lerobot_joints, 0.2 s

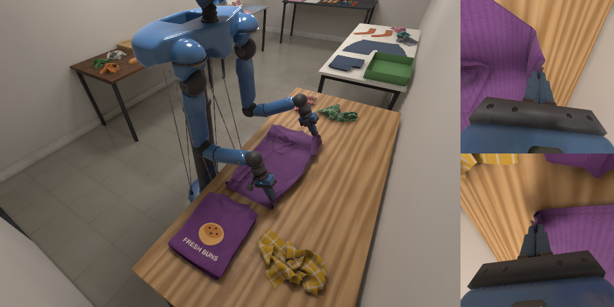R joints 2 -7 117 1 -83 -92, 485 -226 867, 46 0 -89, -89 0 -46, 6. L joints 7 -1 121 -2 -90 -96, 516 276 926, 50 10 -86, 87 -1 50, 4. Torso joints 690. Base. Camera 715 -889 1798, -41 60 -68, 84 54 -4
{"right_j1.pos": 1.9, "right_j2.pos": -7.0, "right_j3.pos": 117.4, "right_j4.pos": 0.8, "right_j5.pos": -82.9, "right_j6.pos": -91.6, "right_grip.pos": 6, "left_j1.pos": 6.7, "left_j2.pos": -0.6, "left_j3.pos": 120.8, "left_j4.pos": -2.4, "left_j5.pos": -89.7, "left_j6.pos": -96.4, "left_grip.pos": 5, "t1.pos": 690.2, "forward.pos": 0.0, "left.pos": 0.0, "turn_left.pos": 0.0}

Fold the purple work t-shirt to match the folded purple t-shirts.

{"right_j1.pos": 2.0, "right_j2.pos": -11.0, "right_j3.pos": 119.4, "right_j4.pos": 1.0, "right_j5.pos": -78.0, "right_j6.pos": -91.8, "right_grip.pos": 6, "left_j1.pos": 6.0, "left_j2.pos": -5.9, "left_j3.pos": 124.6, "left_j4.pos": -4.5, "left_j5.pos": -87.1, "left_j6.pos": -91.3, "left_grip.pos": 0, "t1.pos": 690.2, "forward.pos": 0.0, "left.pos": 0.1, "turn_left.pos": 0.0}
